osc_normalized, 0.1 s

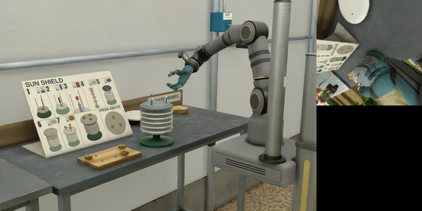R 463 94 1081, 5 100 4, 0 4 -100, 25, tips 13 21 104, 20 58 105, 6 59 105. Base. Camera -687 1350 1355, 68 -70 -22, -72 -70 0

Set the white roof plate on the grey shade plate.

[0.026, -0.034, 0.043, 0.077, -0.017, -0.089, 0.37, 0.000, 0.000, 0.000, 0.000, 0.000, 0.000, 0.000, 0.000, 0.000, 0.000, 0.000, 0.000]
